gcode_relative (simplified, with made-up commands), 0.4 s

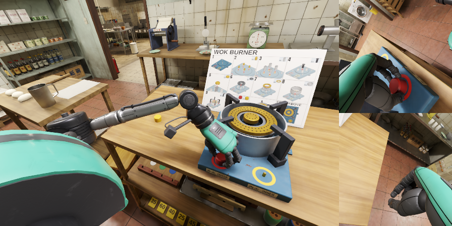R 545 -297 180, -1 0 -100, 100 0 -1, 0, tips 15 38 124, 16 55 126, 6 44 74, -10 40 66, -21 39 60. L 424 167 48, 21 -3 -98, 7 100 -2, 26, tips 13 -24 124, 24 -65 125, 2 -65 124, -10 -43 56, -22 -42 51. Base. Head 43 30. Camera 130 62 447, 55 60 -58, 68 -73 -10

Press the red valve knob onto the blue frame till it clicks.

T2 G91 G1 X0.6 Y0.3 Z6.3 A0.0 B0.0 C0.0 S10.1
